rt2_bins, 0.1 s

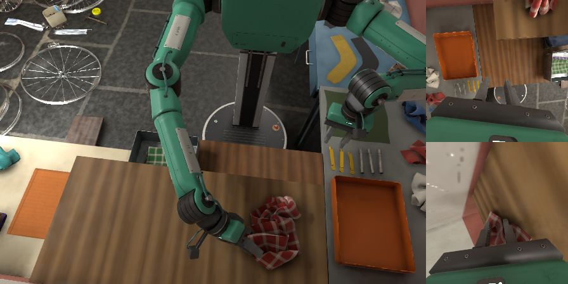R 880 15 455, 32 75 -59, -23 -54 -81, 28. L 549 227 500, 17 -6 -98, -26 -97 1, 34. Base. Camera 1003 -68 1277, -46 -7 -88, -13 99 -1

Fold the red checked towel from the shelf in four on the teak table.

0 128 128 128 128 128 129 191 128 128 128 128 128 128 177 128 128 128
